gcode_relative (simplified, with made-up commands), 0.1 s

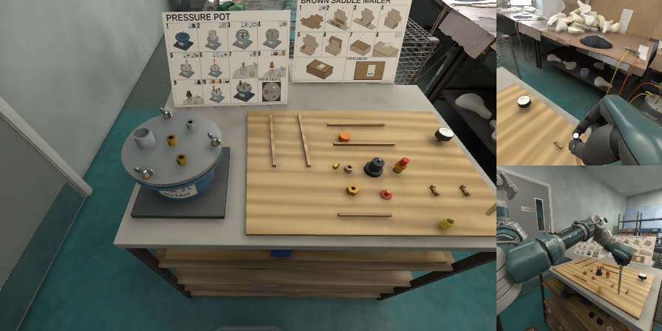R 393 -558 190, 45 13 -88, 28 -96 -1, 0, tips 15 37 124, 16 55 126, 7 45 63, -10 43 57, -21 40 53. Base. Head 0 52. Camera 126 -6 540, 62 0 -78, 0 -100 0

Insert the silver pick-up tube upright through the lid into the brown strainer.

G4 P0
